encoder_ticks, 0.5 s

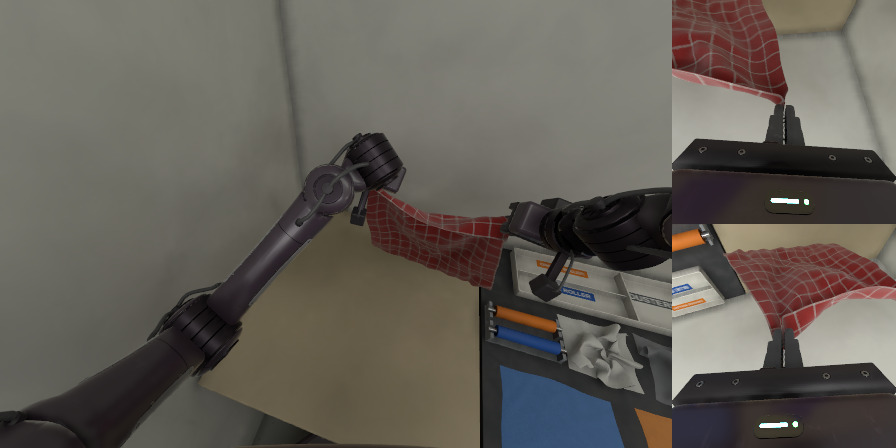R joints 98 91 -88 137 -69 -23 155, 453 -322 1203, 66 -3 -75, 31 92 23, 2. L joints 42 -2 -42 93 -15 -87 35, 606 -82 1204, 72 -11 -69, 33 92 19, 2. Torso joints 883. Base. Head 0 49. Camera 119 -4 1592, 67 0 -75, 0 -100 0
3163,3079,1052,3611,1259,1784,3815,2,2527,2022,1569,3102,1880,1059,2448,2,883,0,0,2048,2049,2601

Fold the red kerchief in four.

3164,3090,1054,3619,1259,1787,3813,3,2526,2022,1566,3109,1881,1054,2450,3,882,-18,5,2000,2048,2601
